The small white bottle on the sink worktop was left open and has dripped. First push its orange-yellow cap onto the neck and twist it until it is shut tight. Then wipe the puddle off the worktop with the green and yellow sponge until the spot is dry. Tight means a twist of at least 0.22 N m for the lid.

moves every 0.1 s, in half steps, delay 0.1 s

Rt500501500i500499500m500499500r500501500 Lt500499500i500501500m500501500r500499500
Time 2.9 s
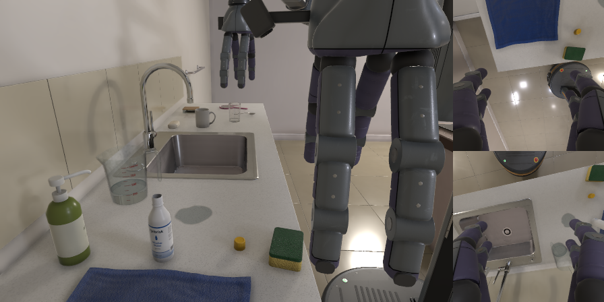C521 R511523447500600500477500403151t522413676i522587676m478587676r478413676e583474526 L528532304500600500523500597151t522588676i522412676m478412676r478588676e626504289

R497502497499504498500t500509500i500491500m500491500r500509500 L499502506500494500500t500491500i500509500m500509500r500491500
R492508491499508496500t500512500i500488500m500488500r500512500 L499504514500484500500t500488500i500512500m500512500r500488500e496508501
R484516480497516490500t500511500i500489500m500489500r500511500 L495510529500470500500t500489500i500511500m500511500r500489500e487516503
R473524470493524482500t500508499i500490499m500490499r500510499 L490518544500454500500t500492500i500511500m500511500r500489500e487518503
R464532462491532476500t500505500i500489500m500489500r500511500 L485526558500440500500t500495500i500511500m500511500r500489500e480510504
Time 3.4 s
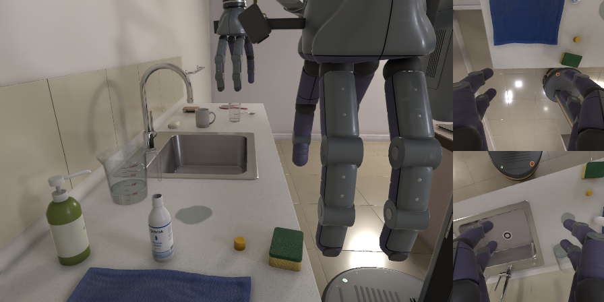C521 R507526443508600497465500406128t522426676i522573676m478573676r478427676e579476520 L527534310500600500501500600129t522574676i522426676m478426676r478574676e624506290

R458540454489540473500t500505500i500489500m500489500r500511500 L483530571500432500500t500495500i500511500m500511500r500489500e477502503
R456544448484544474500t500506500i500488500m500488500r500512500 L479532579500426500500t500494500i500511500m500511500r500489500e476490502
R456546448481546474500t500508500i500489500m500489500r500511500 L477532580501424502500t500493500i500511500m500511500r500489500
R454546450478548476500t500508500i500490500m500490500r500510500 L476534581501424502500t500492500i500511500m500511500r500489500
R453548448475548479500t500508500i500495500m500495500r500505500 L475534580501424502500t500492500i500512500m500512500r500488500
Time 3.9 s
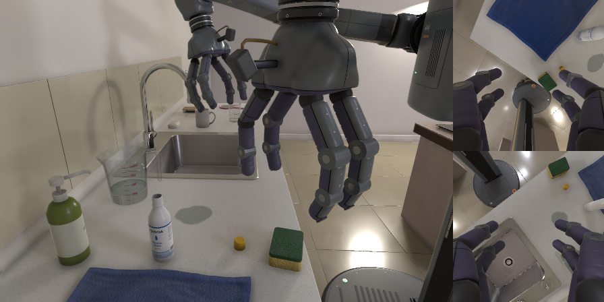C521 R496538428528593474430501428101t522436676i522556676m478556676r478444676e573485497 L521543331500600499436500577102t522564676i522443676m478443676r478557676e616503291

R454548447474548480500t500509500i500496500m500496500r500504500 L473534578501424502500t500491500i500512500m500512500r500488500
R454548447471550483500t500505500i500499500m500499500r500501500 L470534578501424502500t500491500i500512500m500512500r500488500
R454548447467550485500t500501500i500491499m500491499r500509499 L469534574501424502500t500491500i500512500m500512500r500488500
R454548450467548488500t500501500i500499500m500499500r500501500 L470536571501424502500t500491500i500512500m500512500r500488500
R456546448467548491500i500497500m500497500r500503500e499546527 L470542568501424502500t500489500i500512500m500512500r500488500
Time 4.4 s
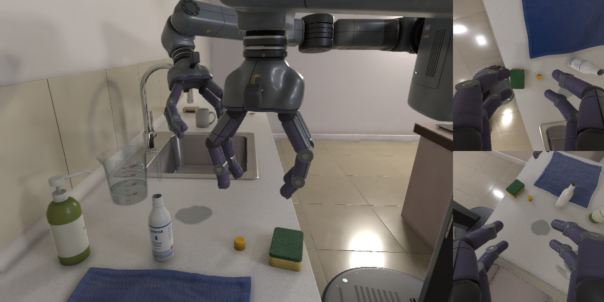C521 R485550414524578442407501462088t522443676i522550676m478550676r478450676e572495486 L514552349500600499403500523074t522552676i522459676m478459676r478541676e605494293

R454546447467550494500t500504500i500503500m500503500r500497500 L471548562501426502500t500488500i500511500m500511500r500489500e450452525
R457548447465550498500 L472552554503426503500t500488500i500506500m500506500r500494500e455452526
R460550447464550501500 L472554545503424503500t500488500i500504500m500504500r500496500
R464550446464548503500 L478562536503424500500t500498499i500503499m500503499r500497499
R469550446465548508500i500501500m500501500r500499500 L479564525501424502500t500495499i500510498m500510498r500490498e460478527
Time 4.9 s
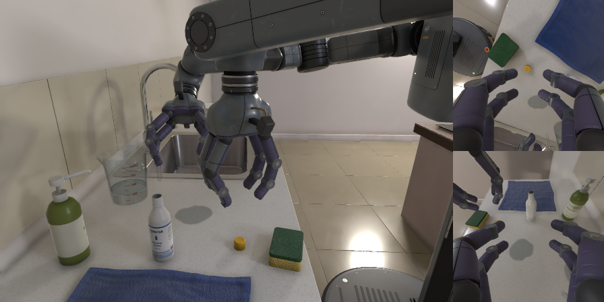C521 R472564397491552415401501511086t522447676i522552676m478552676r478448676e574514498 L506568365501600499415500447044t522534676i522471676m478471676r478529676e588481303

R477552449468544508500 L483564514501428502500t500495500i500501500m500501500r500499500e466472528
R486550454472540510500 L487560506503434503500t500493499i500506498m500506498r500494498e475476523
R497546464476536512500 L492552499503440503500t500487497i500513496m500513496r500487496e483494514
R503538472480530511500 L496544495501450502500t500499500i500496501m500496501r500504501e488498510
R506528479485522507500 L498532494501464502500e490492510
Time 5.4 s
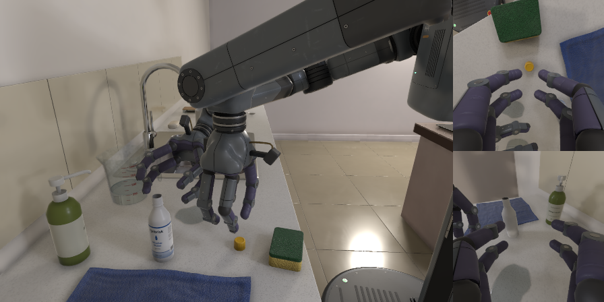C521 R467577385458529414410500544086t522447676i522553676m478553676r478447676e581531502 L503584367500600500460500408022t522523674i522482673m478482673r478518673e581476309

R506518488489514506500 L496520495500476500500e492490509
R505508496495508504500 L499508498500488500500e495492507
Le500498500
hold
L500500500
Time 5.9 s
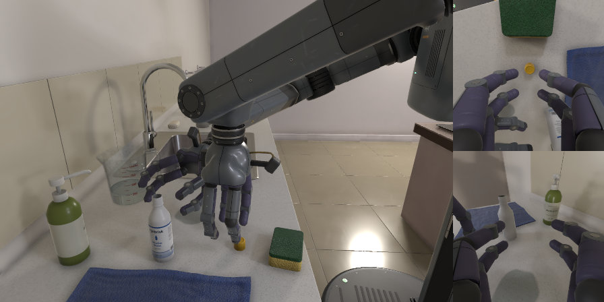C521 R467579384451524416414500550086t522447676i522553676m478553676r478447676e582534503 L503586366500600500471500404038t522528676i522471676m478471676r478529676e580474310

hold
L500504500
R500500500 L502512499
L503522497
L502528496
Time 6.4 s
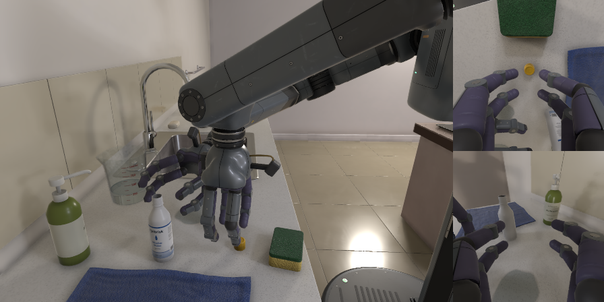C521 R467579383451524416414500550086t522447676i522553676m478553676r478447676e582534503 L503588366500600500471500404038t522528676i522471676m478471676r478529676e579475310

L500526497
L500518500
L501510502
L501506502
hold
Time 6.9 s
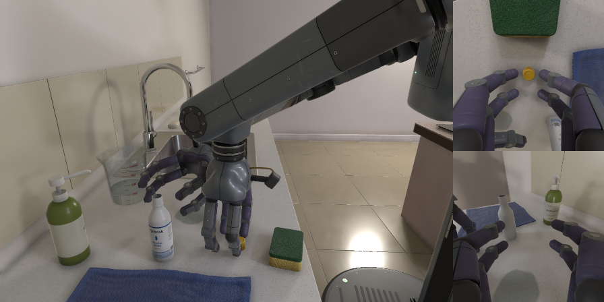C521 R467579383451524416414500550086t522447676i522553676m478553676r478447676e582534503 L503594366500600500471500404038t522528676i522471676m478471676r478529676e578476311

hold
Li500501500m500501500r500499500
Lt500496500i500505500m500505500r500495500
hold
Lt500496500i500505500m500505500r500495500
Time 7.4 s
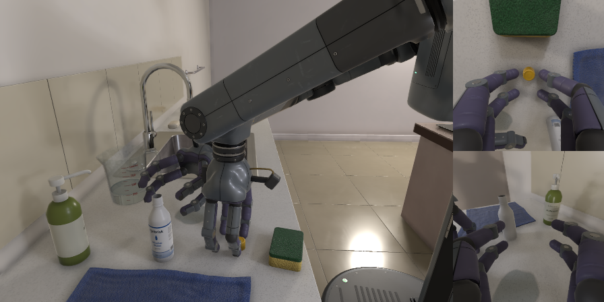C521 R467579383451524416414500550086t522447676i522553676m478553676r478447676e582534503 L503594366500600500471500404032t522526676i522475676m478475676r478525676e577476311

Lt500496500i500505500m500505500r500495500
Lt500496500i500505500m500505500r500495500
Lt500496500i500505500m500505500r500495500
Lt500496501i500505500m500505500r500495500
Lt500496500i500506500m500505500r500495500
